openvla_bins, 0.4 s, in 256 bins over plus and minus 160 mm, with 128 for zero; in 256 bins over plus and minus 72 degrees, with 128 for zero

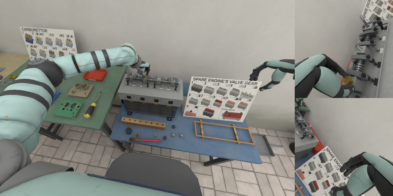R 393 -54 396, 1 60 80, -4 -80 60, 36, tips 12 15 104, 18 64 106, 3 63 105. L -15 -131 657, -1 60 80, -67 59 -45, 9, tips 13 -24 104, 13 -55 105, 6 -36 55. Base. Head 9 51. Camera 1458, -1 -59 -80

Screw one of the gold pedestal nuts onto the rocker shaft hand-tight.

128 128 128 128 128 128 113 128 128 128 128 128 128 128 128 128 129 128 128 128 78 59 23 128 126 128 128 128 128 128 128 133 128 128 128 128 128
